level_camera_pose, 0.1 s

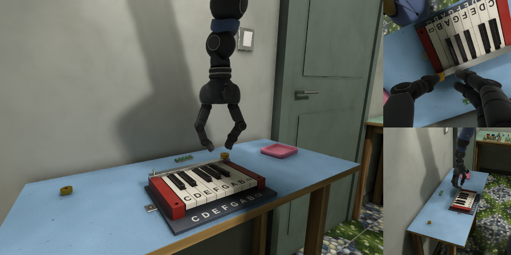R 77 154 543, 0 100 0, -100 0 -6, 31, tips 0 -28 177, 15 26 178, -15 26 178. Base. Camera 1047, 0 20 98, 100 1 0
R519538386500600500400500494031t500500500i500500500m500500500 B500500500

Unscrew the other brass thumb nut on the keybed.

R525539387501600500401501517031i500501500m500501500
